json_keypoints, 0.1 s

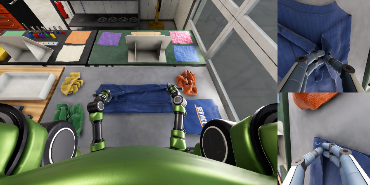R 541 -267 833, 59 0 -81, -78 -25 -57, 0, tips 0 -9 145, 12 4 146, -12 3 146. L 448 244 864, 40 0 -91, 90 -18 40, 0, tips 0 7 145, 12 -5 147, -12 -4 146. Base. Head 0 62. Camera 96 0 1598, 47 0 -88, 0 -100 0
{"right": {"points": [471.2, -267.0, 930.0, 549.3, -264.6, 838.4, 533.6, -269.6, 827.1], "thumb": [0.0, -9.2, 145.1], "index": [11.5, 3.6, 146.1], "middle": [-11.5, 3.4, 146.1]}, "left": {"points": [399.3, 243.8, 973.3, 456.8, 242.2, 867.5, 438.8, 245.8, 859.5], "thumb": [0.0, 6.7, 145.0], "index": [11.5, -5.4, 146.9], "middle": [-11.5, -4.4, 146.3]}, "base": [0.0, 0.0, 0.000], "head": [-0.001, 1.083]}

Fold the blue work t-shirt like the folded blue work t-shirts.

{"right": {"points": [468.9, -267.0, 929.4, 547.3, -264.5, 838.0, 531.2, -269.7, 826.3], "thumb": [0.0, 15.2, 131.3], "index": [11.5, -14.7, 136.6], "middle": [-11.5, -15.5, 135.8]}, "left": {"points": [396.1, 243.7, 971.6, 453.7, 242.1, 865.8, 435.7, 245.7, 857.9], "thumb": [0.0, -18.3, 130.0], "index": [11.5, 14.6, 136.4], "middle": [-11.5, 14.8, 136.0]}, "head": [0.002, 1.083]}
